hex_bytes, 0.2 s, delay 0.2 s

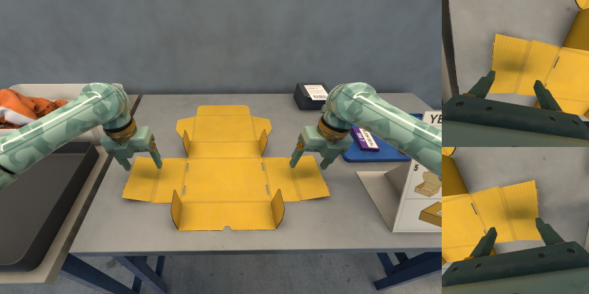R 251 446 366, -10 99 0, 99 10 1, 82. L -221 446 362, 10 99 -1, 99 -10 1, 82. Base. Head 0 46. Camera 516, 0 72 70, 100 0 0

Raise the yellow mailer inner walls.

8038138B78727FD7FE40F8067F08C378C80080740F800800800800800
